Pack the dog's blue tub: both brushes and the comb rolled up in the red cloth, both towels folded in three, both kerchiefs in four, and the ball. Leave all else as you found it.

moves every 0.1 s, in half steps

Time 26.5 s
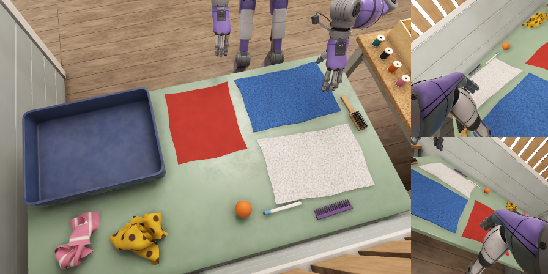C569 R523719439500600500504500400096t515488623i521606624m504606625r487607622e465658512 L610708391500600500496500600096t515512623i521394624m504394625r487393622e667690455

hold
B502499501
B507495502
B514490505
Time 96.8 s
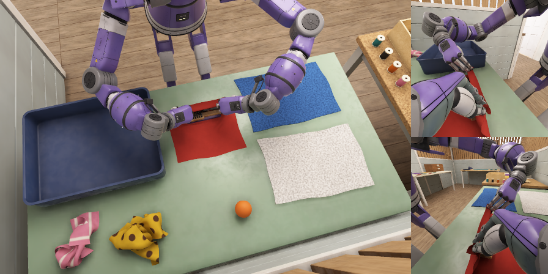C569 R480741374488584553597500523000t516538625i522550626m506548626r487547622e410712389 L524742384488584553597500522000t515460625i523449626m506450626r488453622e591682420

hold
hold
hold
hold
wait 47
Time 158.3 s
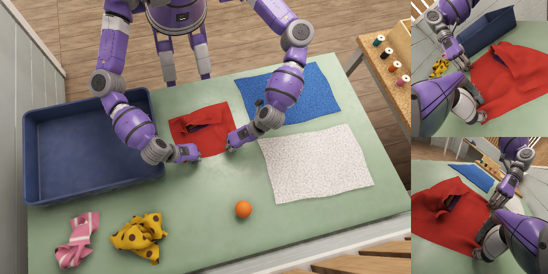C569 R487756330500600500597501525012t514531625i521558625m504558625r487560622e421702378 L534756344501600500594500533014t515469625i521440625m504440625r487441622e583686413

R507508503t501505500i500496500m500496500r500495500 L493506497i500505500m500505500r500505500
R507508503t500505500i500495500m500496500r500495500 L494506499t500495500i500504500m500505500r500506500
R507508503t500505500i500495500m500495500r500495500 L494506499t500496500i500504500m500505500r500506500
R507510503t500506500i500495500m500495500r500494500 L496506498t500495500i500504500m500505500r500506500
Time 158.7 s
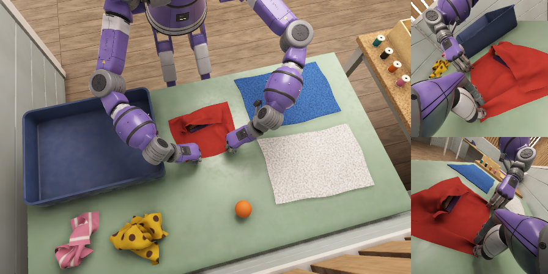C569 R489756331500600500597500525002t514536625i521553626m504553625r487553622e421702378 L532756343501600500594499533003t515464625i521445625m504446625r487448622e583686413

R507510503t501506500i500495499m500495500r500494500 L493506497t500494499i500504500m500505500r500505500
R507510503t501502499 L493506497t500493499i500505500m500505500
R507510503t502516495i499491497m500496498 L493506497t500493500i500505499m500504500
Rt504530487i498484492m501492495 Li500505499m500503500
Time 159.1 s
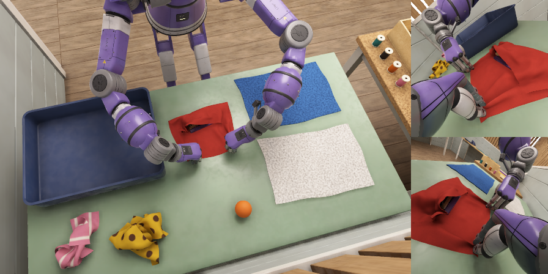C569 R490756331500600500597500525000t514537625i521550625m504549626r487547622e422702378 L531756343501600500594499533000t515463626i521449626m504451626r487453622e582686412

Rt505538481i498479490m501490494 Lt502482494i499509497m501505498
Rt505537481 Lt503469486i498517493m501509495
Lt505459478i497523489m501512493
hold
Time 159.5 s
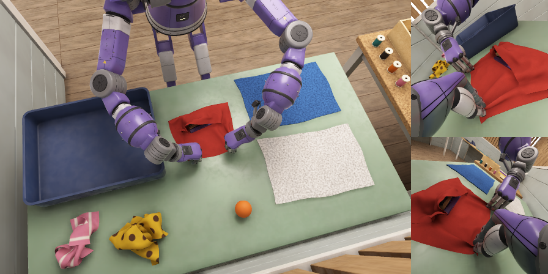C569 R490756331500600500597500525000t515539625i521549625m505548625r487547622e422702378 L531756343501600500594499533000t514463626i521450625m504452626r487453622e582686412

Ri497479489
hold
hold
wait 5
R499490506 L499488506
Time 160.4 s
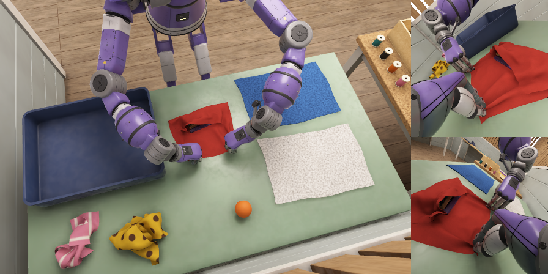C569 R490756331500600500597500525000t515540625i522550625m505549625r487547622e422702378 L531756343501600500594499533000t515463626i521451625m505452626r487453622e582686412

R497472509 L498468511
R496458512 L496454515
R496456515499502498500 L495452518e519468511
R496460519496502498500 L496456522497502499500e522468514
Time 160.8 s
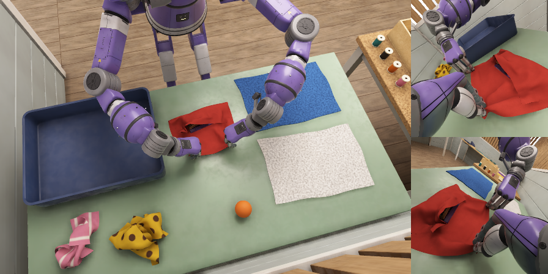C569 R489748334500600499597500524000t515540624i522550626m505549625r487547622e417700378 L530747346501600499594500533000t515463626i521451625m505452626r487453622e586681414

R495464521494502499500 L495460525496504501500e522472519
R492466524492502498500 L494462531494504499500
R493468529488502496500 L494466533494504499500
R492472534488502496500 L491470537494504499500
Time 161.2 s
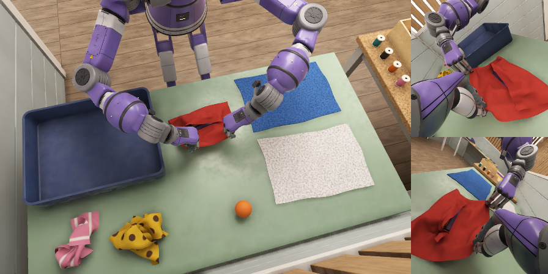C569 R488740340502600491597500523000t515540624i522550626m505549625r487547622e409698381 L529739353501600495595500530000t515463626i521451625m505452626r487453622e591676419

R492472534488504496500 L491472540493504497500
R491474537487506495500 L492478542493504497500
R490478543485506496500 L489482544493504500500
R488486547485506496500 L488486547493504500500
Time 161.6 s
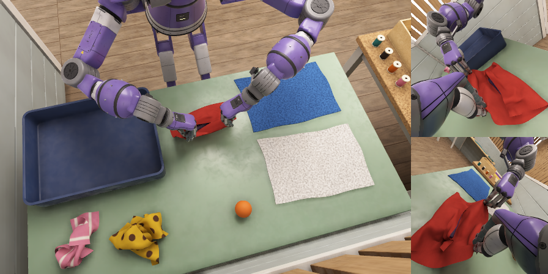C569 R486735348504598479598500519000t515540624i522550626m505549625r487547622e399697386 L527734362502599489596501527000t515463626i521450625m505452626r487453622e596672425

R488492547484508494500e450492529 L489492548493504497500
R490500546483508492500 L490502546491504497500e518486527
R488504547482508491500 L488508547491504497500e514492524
R488508547482510491500 L489512548491504497500e512502525
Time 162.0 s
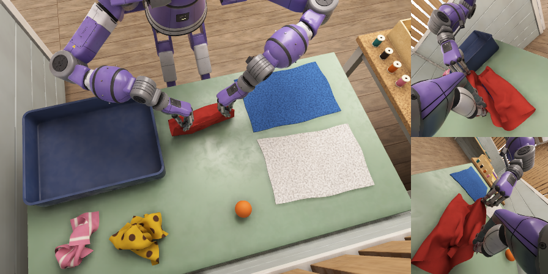C569 R484735358508594466599496512000t515540624i522550626m505549625r487547622e389696393 L525734372505598481597500525000t515463626i521450625m505452626r487453622e600670431

R490510546482510491500 L489516548488504496500e513504527
R489514544483508492500 L490520546488502496500
R489516544480506492500 L489522544485502496500
R489522541480504492500 L489526541483502497500
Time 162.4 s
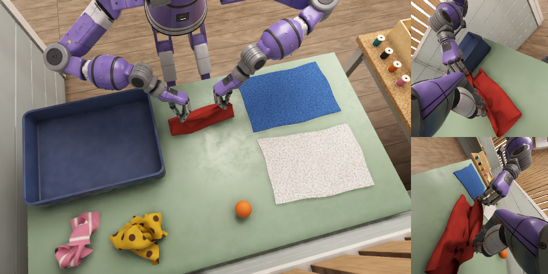C569 R482738367512587452599491508000t515540624i522550626m505549625r487547622e381698402 L522738381507595471597500523000t515463626i521450625m505452626r487453622e603672437

R491528537481504493500 L491530540482500495500
R492534534481504493500 L491536537482500495500
R491532530482502495500 L492534532482500495500
R495522521489500498500 L495522521486500497500
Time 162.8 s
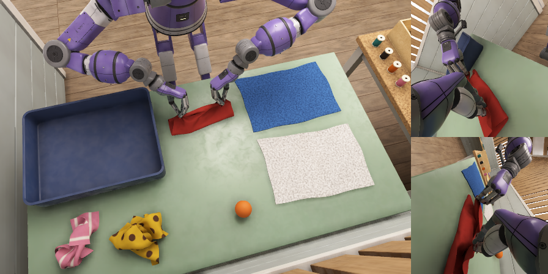C569 R480744374514580441599488507000t515540624i522550626m505549625r487547622e377702411 L521745389510591459597500523000t515463626i521450625m505452626r487453622e604680443

L499506506
hold
hold
hold
hold
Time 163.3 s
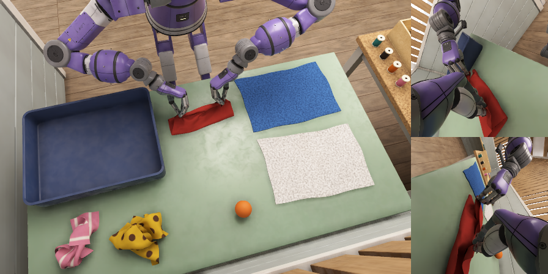C569 R480744374514579441599488507000t515541624i522550626m505549625r487547622e376702412 L521746389510590457597500523000t515462626i521450625m505452626r487453622e604682444

hold
hold
R497508507499496503500 L498508508499502498500
R495514513502492506500 L497514517495504496500
R494516516503492508500 L497516521493504497500
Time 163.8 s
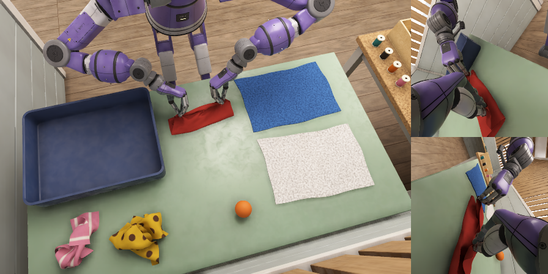C569 R479746375514580441599490510000t515541624i522550626m505549625r487547622e376702412 L520747390511589456598499522000t515462626i521450625m505452626r487453622e604683445

R494516516502492506500 L498514518493502497500
R495518518502492506500 L498516518493502497500
R494518516503494505500 L498516518492504496500
R494518516503496505500 L498518518492504496500
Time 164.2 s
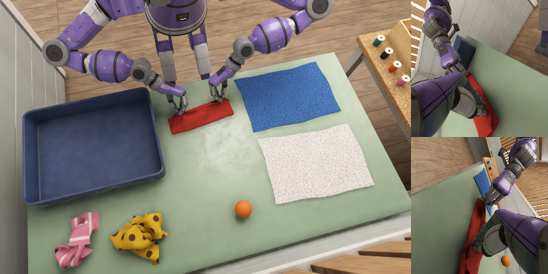C569 R478749379514581443599494515000t515541624i522550626m505549625r487547622e375701413 L520750394512586451598498519000t515462626i521450625m505452626r487453622e605687448

R494518516503496505500 L498518518493502497500
R496518515 L500518517495502496500
R495518513504498502500 L498516516495504496500
L498510508496502498500
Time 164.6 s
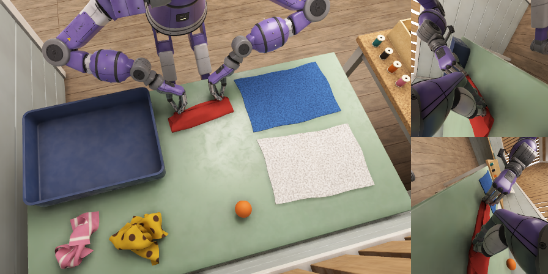C569 R477753382513583446598496517000t515541624i522550626m505549625r487547622e375701414 L520754397513583446598496517000t515462626i521450625m505452626r487453622e604690450

R498504501
L500500500
hold
hold
hold
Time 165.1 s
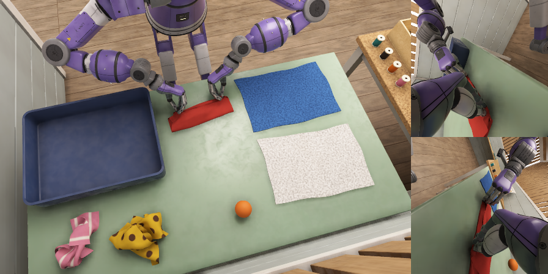C569 R477754382513583446598496518000t515541624i522550626m505549625r487547622e375701414 L520754398513583446598496517000t515462626i521450625m505452626r487453622e604691451

hold
hold
hold
hold
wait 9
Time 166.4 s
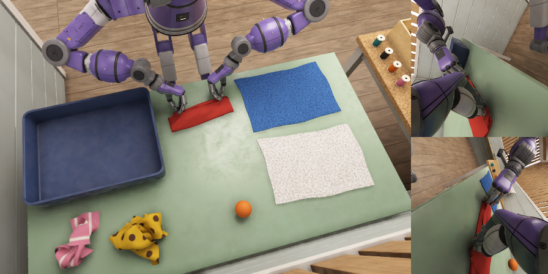C569 R477754382513583446598496518000t515541624i522550626m505549625r487547622e375701414 L520754398513583446598496517000t515462626i521450625m505452626r487453622e604691451

hold
hold
Ri496478489 Lt505460479
Rt503525487i497486493m499496496r500504500 Lt504470486i498514494m500505496r500496500
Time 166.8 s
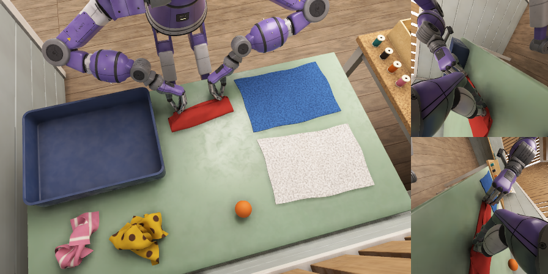C569 R477754382513583446598496518000t515541624i522550626m505549625r487547622e375701414 L520754398513583446598496517000t515462626i521450625m505452626r487453622e604691451

Rt501504496i499506500m498509499r500511500 Lt501492495i500497499m499491499r500489500
Rt501487500i501516500m499514500r499523502 Lt501510499i501484501m499482500r500478502
Rt502483501i504519500m500517501r500517500 Lt501515499i502482500m500485500r500483500
Rt500483502i502513499m500514501 Lt500517500i501484499m500486500
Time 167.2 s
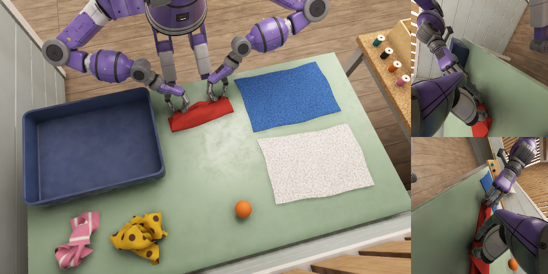C569 R477754382513583446598496517023t515529624i521568626m504565625r487568622e375701414 L520754398513583446598496517022t515472624i521434626m504436625r487433622e604691451

Rt500492501i500504500m500507501r501503499 Lt500507500i500494499m500494500r500497499
Rt500498500
hold
Li500501500
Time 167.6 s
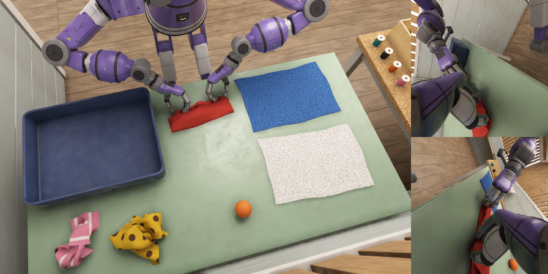C569 R477754382513583446598496517030t515524624i521569626m504569625r488570622e375701414 L520754398513583446598496517030t515476624i521431625m504431625r487431622e604691451

hold
hold
Rm500499500
hold
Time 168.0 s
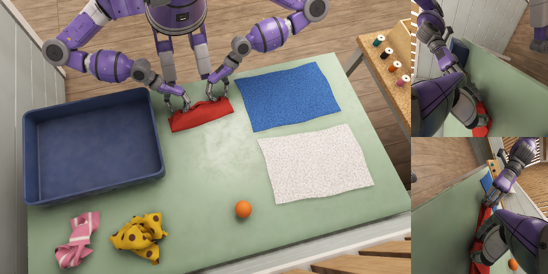C569 R477754382513583446598496517029t515525624i521569626m504569625r488570622e375701414 L520754398513583446598496517030t515476624i521431625m504431625r487431622e604691451

hold
hold
hold
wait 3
R495496503513496505500 L506494506514500503500
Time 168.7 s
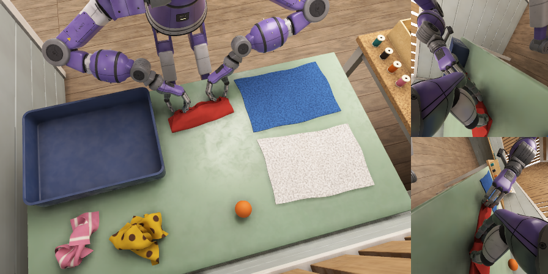C569 R477754382513583446598496517029t515524624i521569626m504569625r488570622e375701414 L520754398513583446598496517030t515476624i521431625m504431625r487431622e604691451

R490490507526492509500 L511488509526500506500e508456487
R489482502531492510500 L516482506533500509500e508444487
R492478496532496512500 L520478501534498508500
R494474492534496511500 L523472499536496510500
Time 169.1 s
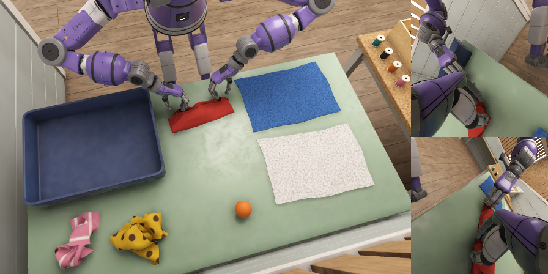C569 R475751384508593465598500522029t515524624i521569626m504569625r488570622e376696408 L523751400509593465599497517030t515476624i521431625m504431625r487431622e606680449

R496472493536496510500 L525472498536494510500
R494468492534498508500 L527470494534494508500
R495468486534500508500 L529472490533496509500
R494470477534500508500 L534472482534496508500
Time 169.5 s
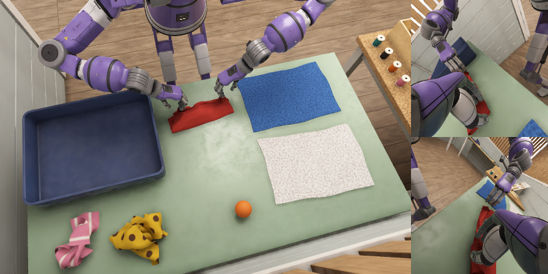C569 R473745382502600490597500523029t515524624i521569626m504569625r488570622e379693401 L528745400503599490598499520030t515476624i521431625m504431625r487431622e607672448

R495468472534500508500 L535470474534496508500
R496468466533502509500 L536470468534496508500
R496470466527502508500 L533472470530496509500
R497480478518500505500 L521482481518498505500
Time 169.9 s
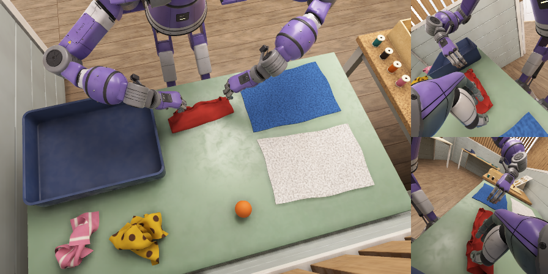C569 R472738377496599514597500523029t515524624i521569626m504569625r488570622e385693394 L536739394497599514597500523030t515476624i521431625m504431625r487431622e606670445

hold
hold
hold
L500500500
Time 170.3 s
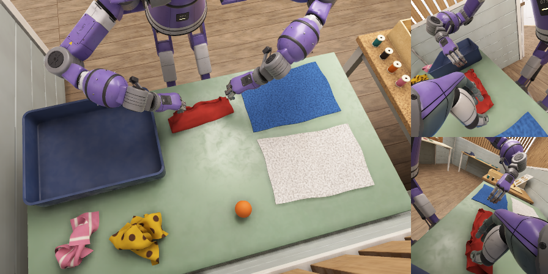C569 R472737376496598517597500523029t515524624i521569626m504569625r488570622e386693394 L537738394496599517597500523030t515476624i521431625m504431625r487431622e606670444

hold
hold
R508496494494514499500t500497500i500503500m500503500r500503500 L504498502497498499500
R518492490490528500500t500492500i500508500m500509500r500508500e491488504 L507496503492494498500e507490517
R520492491488532501500t500487500i500513500m500514500r500513500e492490503 L508496504491494497500
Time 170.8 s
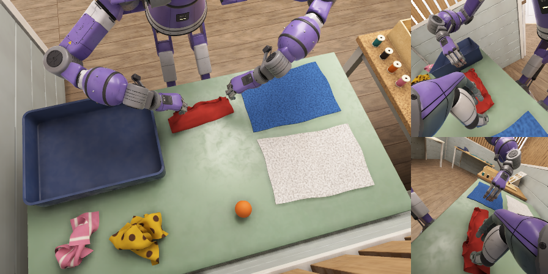C569 R474736375497599514599501513036t515521624i521572626m504572625r488573622e385692394 L537738394497599514597500525030t515476624i521431625m504431625r487431622e606669446

R520494491490532500500t500484500i500516500m500516500r500515500e494492502 L511496505491494497500
R520494491490532500500t500482500i500517500m500517500r500517500e497496502 L512496504491492497500
R519494492491532501500t500482500i500517500m500517500r500517499 L512496504491492497500
R520496494491534501500t500483499i500517499m500517500r500514499 L513496505492494498500
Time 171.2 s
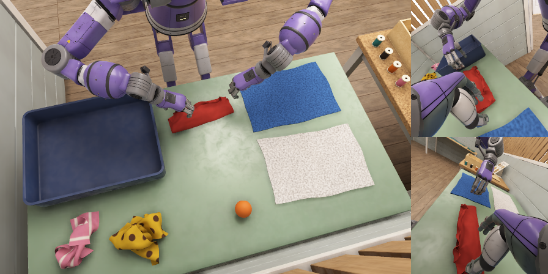C569 R478735372499600507599502488079t515500624i521594626m504594626r488594622e385691394 L540737394499600506595499530030t515476624i521431625m504431625r487431622e608668452

R521500495493534500500t500488498i500511498m500512499r500513500 L513496505492494498500
R522498497493532500500t500494499r500507500 L517496503493492497500
R521498498493534500500r500504500 L518496505496492498500
R519500499496534501500t500499500i500501500m500501500 L519496507497492499500
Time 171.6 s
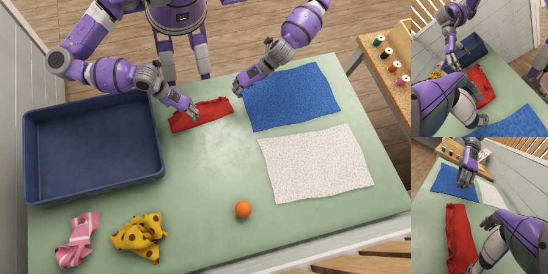C569 R483735371500600502593501464096t515488623i521605624m504606625r488606622e387693393 L544736395500600502594499535030t515476624i521431625m504431625r487431622e609668458

R520500501497534499500 L519496507497492499500
R521500503498534501500 L521498505497490499500
R521502505498534501500 L522498504500490500500
R519506507500534500500 L523498506500492500500
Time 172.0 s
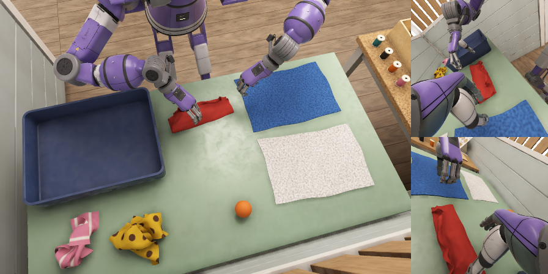C569 R487735372499600500581501441096t515488623i521606624m504606625r488607622e393698390 L548735397500600500591500542030t515476624i521431625m504431625r487431622e610669464

R519510507500534500500e536522485 L525496505500492500500
R519512507500534500500 L526498506500490500500
R519514507500534500500 L529498507500490500500
R519514507500534500500 L529498507500490500500
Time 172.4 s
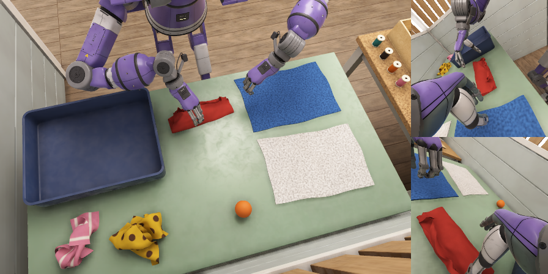C569 R491737373500600501562500422096t515488623i521606624m504606625r488607622e401704388 L554735398500600500588500548030t515476624i521431625m504431625r487431622e610669470

R517516508498534501500 L529498507500490500500
R517520508498534501500 L529498507502490499500
R516518509500532500500 L529498507502492499500
R508510504500518500500 L518498505500496500500
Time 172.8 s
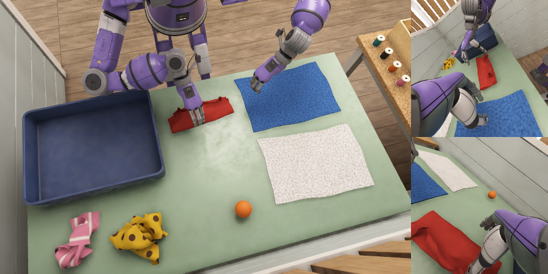C569 R495741375500600500540500408096t515488623i521606624m504606625r488607622e411711387 L560734399500600500584500554030t515476624i521431625m504431625r487431622e610670476

R503504501 L506500501
hold
R500500500
hold
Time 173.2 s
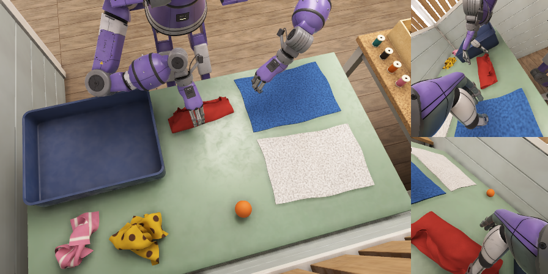C569 R495741375500600500538500408096t515488623i521606624m504606625r488607622e412712387 L561734399500600500584500554030t515476624i521431625m504431625r487431622e609670477

hold
hold
R499520506500502500500
R500538510500504500500e498514511
R500544510500504500500e498514511
